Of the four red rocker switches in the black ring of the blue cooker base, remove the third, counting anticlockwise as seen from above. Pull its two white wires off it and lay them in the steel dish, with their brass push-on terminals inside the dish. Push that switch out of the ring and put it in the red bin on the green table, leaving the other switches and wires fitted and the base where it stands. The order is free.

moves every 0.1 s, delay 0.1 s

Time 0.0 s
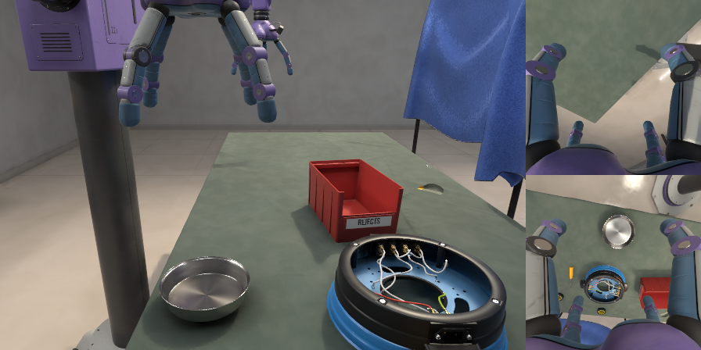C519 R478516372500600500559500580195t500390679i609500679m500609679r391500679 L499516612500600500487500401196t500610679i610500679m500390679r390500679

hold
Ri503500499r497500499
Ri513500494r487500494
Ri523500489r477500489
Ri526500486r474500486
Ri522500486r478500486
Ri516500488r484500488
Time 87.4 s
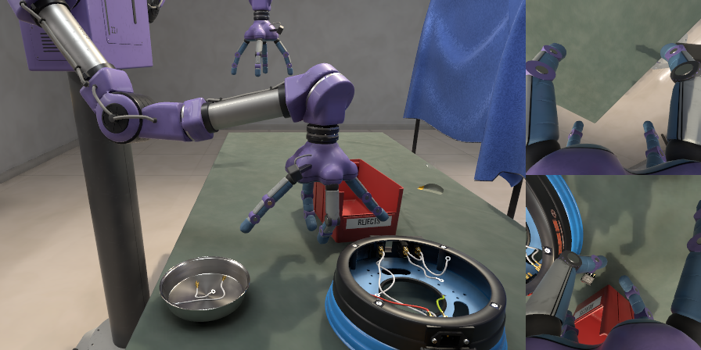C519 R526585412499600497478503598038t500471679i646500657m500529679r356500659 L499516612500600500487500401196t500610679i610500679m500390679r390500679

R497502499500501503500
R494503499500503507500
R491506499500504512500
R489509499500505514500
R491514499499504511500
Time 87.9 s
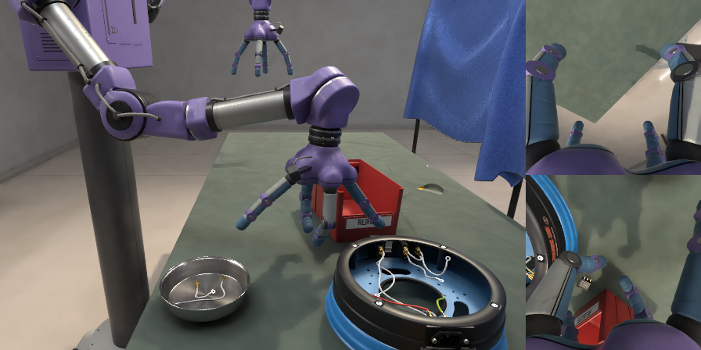C519 R524586412493600497481502598038t500471679i646500657m500529679r356500659 L499516612500600500487500401196t500610679i610500679m500390679r390500679

R493518499499502506500
R493517499
R492513499500500501500
R489507498
R486502497
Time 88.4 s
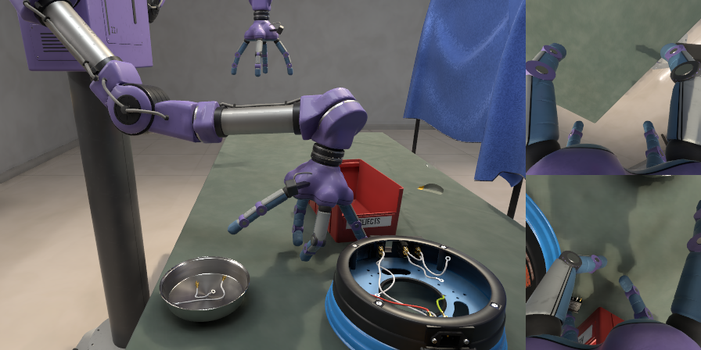C519 R518594411478598497485500599038t500471679i646500657m500529679r356500659 L499516612500600500487500401196t500610679i610500679m500390679r390500679

R484500497r498500498
R485500498
R487500498r497500497
R488500498
R491500498
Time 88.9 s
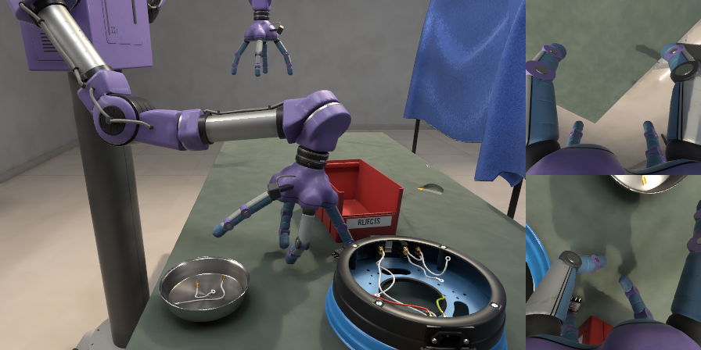C519 R511595410479598497485500599038t500471679i646500657m500529679r356500660 L499516612500600500487500401196t500610679i610500679m500390679r390500679

R494500499
R497500499
hold
hold
hold
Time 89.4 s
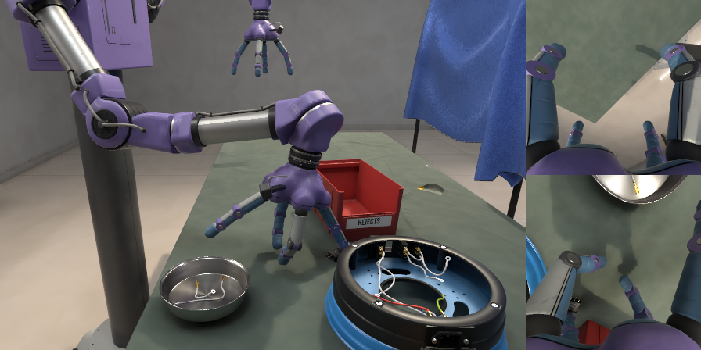C519 R508594409479598497485500599038t500471679i646500657m500529679r356500660 L499516612500600500487500401196t500610679i610500679m500390679r390500679

R497500500
R493500499
R488500498
R485499498
R483499497
R484499497
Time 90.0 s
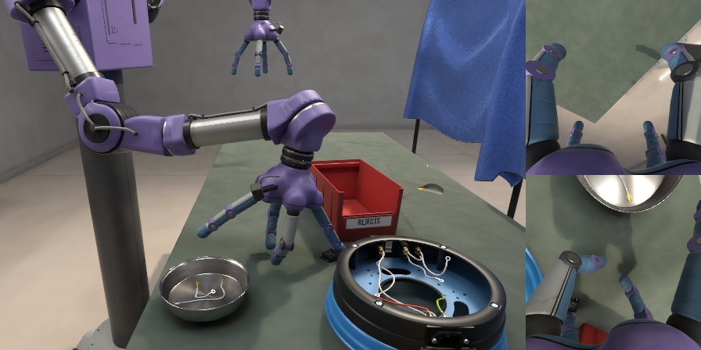C519 R503594409479598497485500599038t500471679i646500657m500529679r356500660 L499516612500600500487500401196t500610679i610500679m500390679r390500679

R487500498
R493500499
R500498500
R507495501500500500500
R516487501500498497500
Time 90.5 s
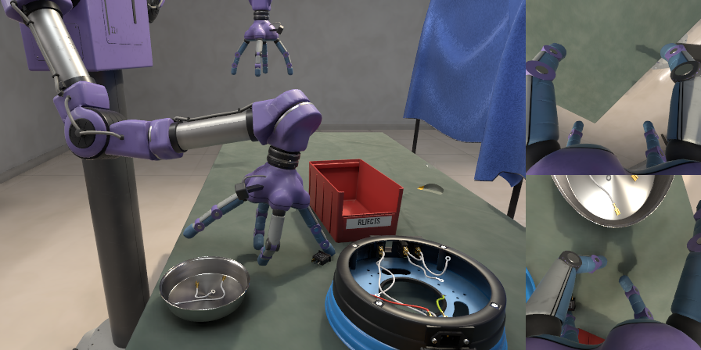C519 R498594408479598497485500599038t500471679i646500657m500529679r356500660 L499516612500600500487500401196t500610679i610500679m500390679r390500679

R524480500500496494500
R533483502500495492500
R539492505500495490500
R539497506500495490500
R535498505499495491500
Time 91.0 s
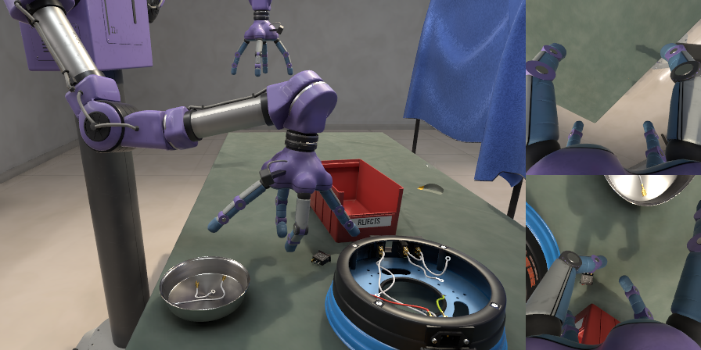C519 R513587409490599496479502598038t500471679i646500657m500529679r356500660 L499516612500600500487500401196t500610679i610500679m500390679r390500679

R527499504499496493500
R519500503499497495500
R509500501
R503500501500500498500
hold
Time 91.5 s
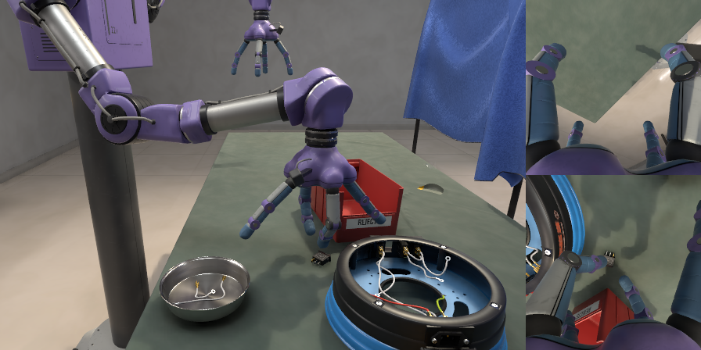C519 R526586411500600495473505596038t500471679i646500657m500529679r356500660 L499516612500600500487500401196t500610679i610500679m500390679r390500679

hold
R502509498501494500500
R504518496501489500500
R504520496501490500500
R503516497501494500500
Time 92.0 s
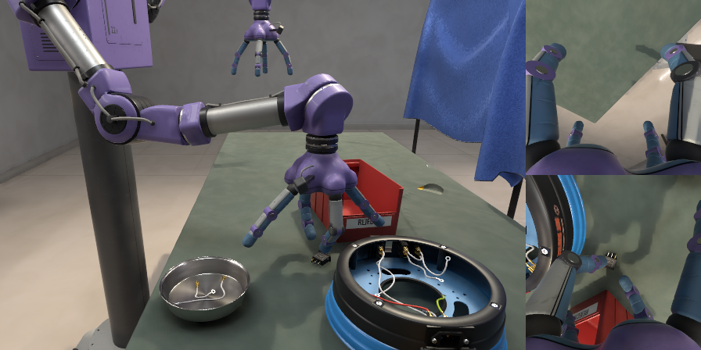C519 R527590410501600496466504594038t500471679i646500657m500529679r356500660 L499516612500600500487500401196t500610679i610500679m500390679r390500679

R501509498500497500500
hold
R500500500
hold
R500501500
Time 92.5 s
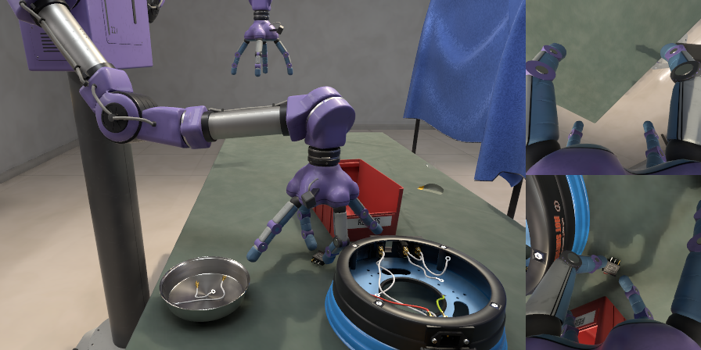C519 R528594409500600497460503592038t500471679i646500657m500529679r356500660 L499516612500600500487500401196t500610679i610500679m500390679r390500679

R500503500
R500505500
R500506500
R500505500
R500505500
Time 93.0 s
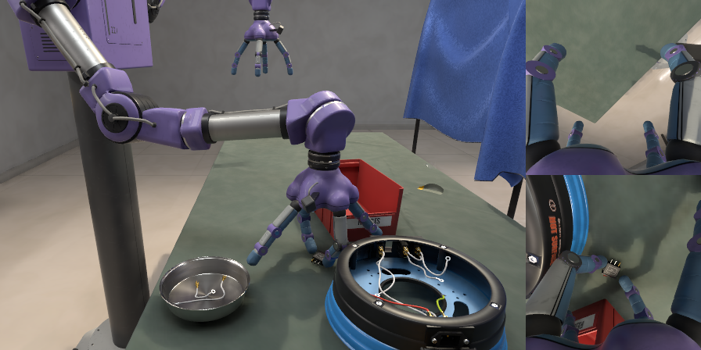C519 R528597409500600497460503592038t500471679i646500657m500529679r356500660 L499516612500600500487500401196t500610679i610500679m500390679r390500679

hold
R500500500
hold
Rm499500501
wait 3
R500500499t500510500m499490500r498500498
R500499499t500502499i499500501m499496498
Rt500506497i496500504m500491496r501500500
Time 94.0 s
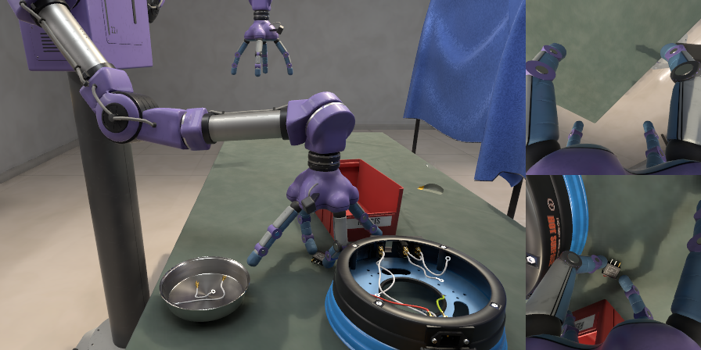C519 R528597409501600497460503592035t500473679i646500657m500527679r356500660 L499516612500600500487500401196t500610679i610500679m500390679r390500679

Rt500509495i492500506m500486493r504500503
Rt500511496i492500506m500486494r507500506
Rt500497501i503500497m500503501r493500494
Rt500500499i504500497m500499499r492500493
R500502500t500503497i496500503m500493496r497500498
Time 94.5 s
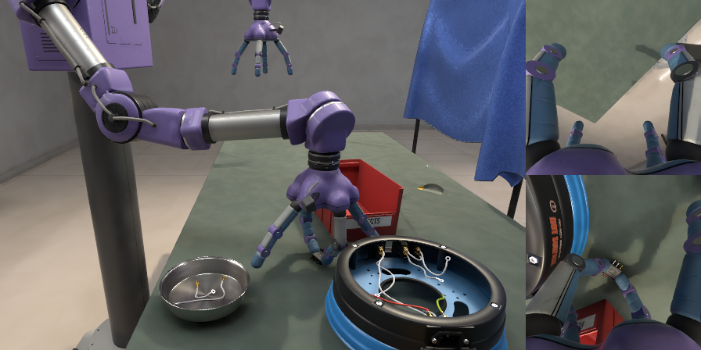C519 R528596409501600497460503592021t500478678i639500663m500520677r363500666 L499516612500600500487500401196t500610679i610500679m500390679r390500679

Rt500506497m500491495r506500505
R500502500i492500506r508500506
Ri492500505r508500506
Ri492500505r508500505
Ri492500505r508500505
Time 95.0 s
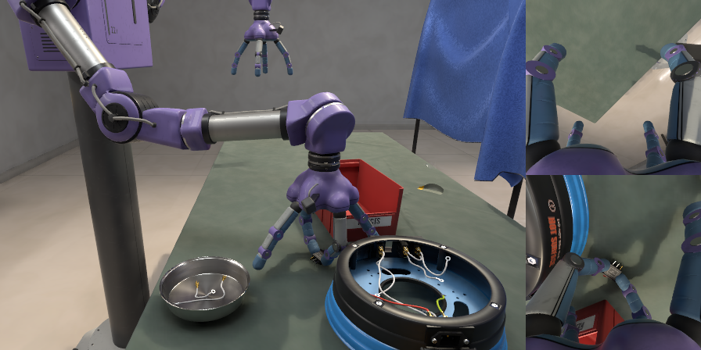C519 R528597409501600497460503592021t500478676i634500666m500519676r365500667 L499516612500600500487500401196t500610679i610500679m500390679r390500679

Ri492500505r508500505
Ri492500504r508500505
R500501500i492500504r508500504
R500499500i493500504
R500496500
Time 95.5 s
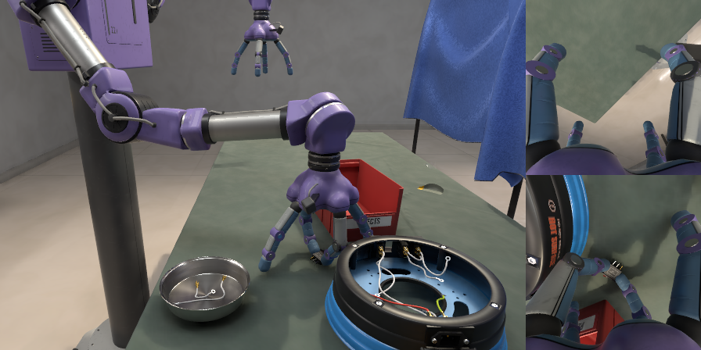C519 R528597409501600497460503592021t500478676i622500673m500519676r377500674 L499516612500600500487500401196t500610679i610500679m500390679r390500679

R500492500i495500503r505500502
R500487500m501493497
R500480499t500501500i499500500m500498500r503500501
R500473499t500501500i501500499m500499500r500501500
R501466500t500497504i530500480m500506506r471500481
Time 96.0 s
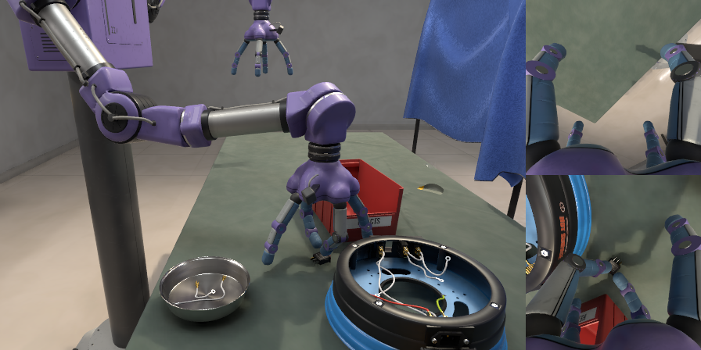C519 R528591409501600497460503592010t500483675i616500677m500513673r384500676 L499516612500600500487500401196t500610679i610500679m500390679r390500679

R500476500t500498504
Rt500499503m500504505
Rm500502501
R500500500500500500500t500503499i502500499m500496498r498500499
R500502501t500501499m500498498
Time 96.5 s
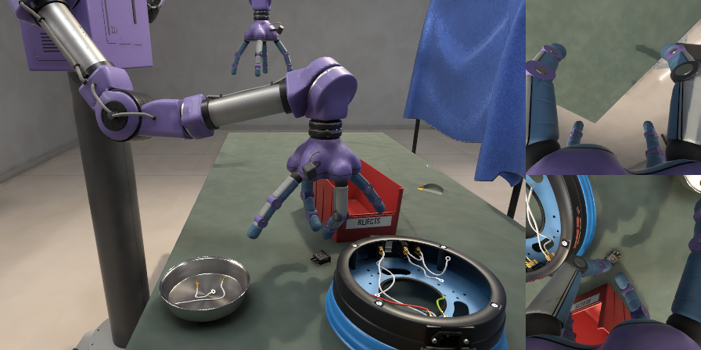C519 R528582409501600497460503592018t500481679i645500658m500518679r356500658 L499516612500600500487500401196t500610679i610500679m500390679r390500679

R500506501501499500500t500496500m500503500r500501500
R501511501t500491501i501500500m500510501r500501500
R501515501501499500500t500491501m500511502r500500499
R502517502502498500500r497500497
R502518502502498501500
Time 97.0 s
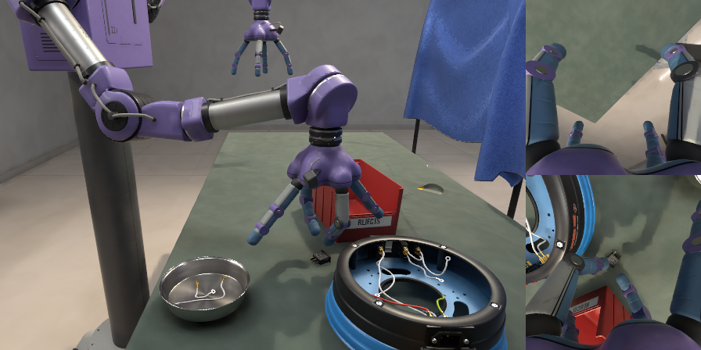C519 R528586409501600498459502591029t500475679i647500657m500523678r357501660 L499516612500600500487500401196t500610679i610500679m500390679r390500679

R502516501r497500497
R501514501500499500500
R500512500
R500511499r497500497
R500509499
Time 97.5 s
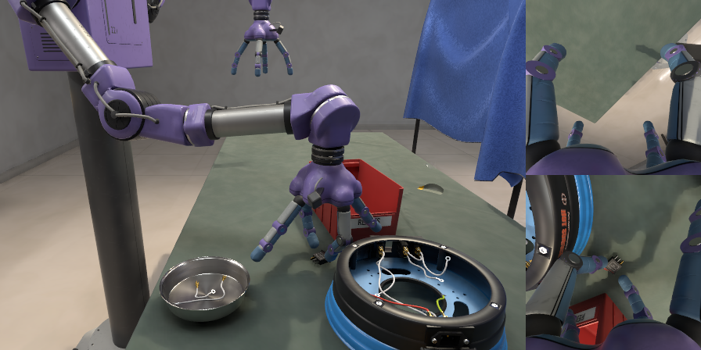C519 R529594410500600500457500590035t500473679i645500658m500527679r359500662 L499516612500600500487500401196t500610679i610500679m500390679r390500679

R500506499r497500497
R500504500
R500503500r497500497
Rr494500494
hold
hold
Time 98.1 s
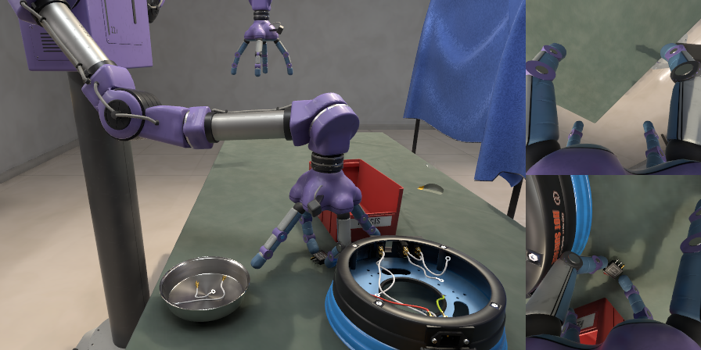C519 R529597410500600500457500590035t500473679i645500658m500527679r360500663 L499516612500600500487500401196t500610679i610500679m500390679r390500679

Rt500508500m500492500
Rt500512500m500488500
Rt500509500m500491500
R499503500500500500500t500503498i499500500m500495497r495500496
Rt500504496i495500504m499493495r499500499
Ri492500506r503500503
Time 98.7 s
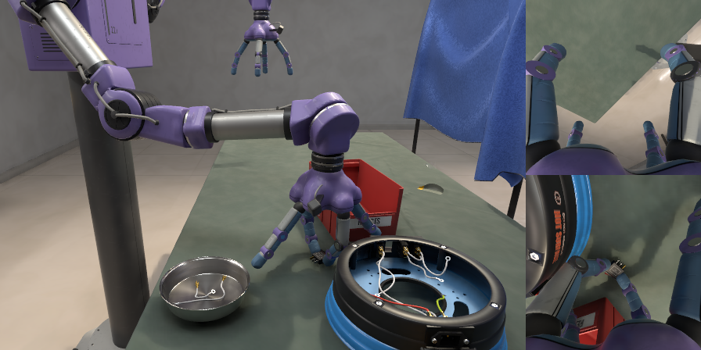C519 R529597410500600500457500590022t500479679i643500660m500521679r359500662 L499516612500600500487500401196t500610679i610500679m500390679r390500679

Rt500507497i494500505m500490496r506500505
Rt500507498i497500503r506500504
hold
Ri499500501r503500502
Ri497500502r506500504
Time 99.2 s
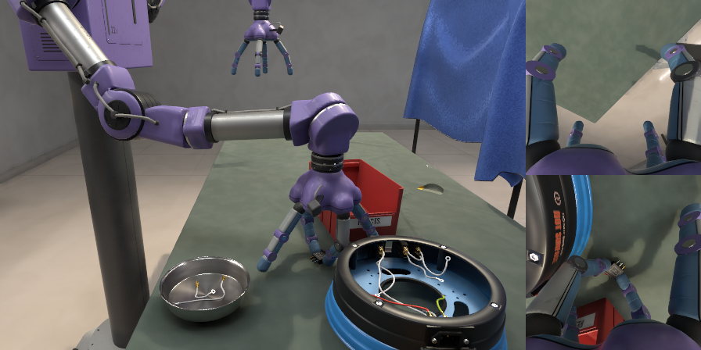C519 R529597410500600500457500590021t500480679i633500668m500521679r367500668 L499516612500600500487500401196t500610679i610500679m500390679r390500679

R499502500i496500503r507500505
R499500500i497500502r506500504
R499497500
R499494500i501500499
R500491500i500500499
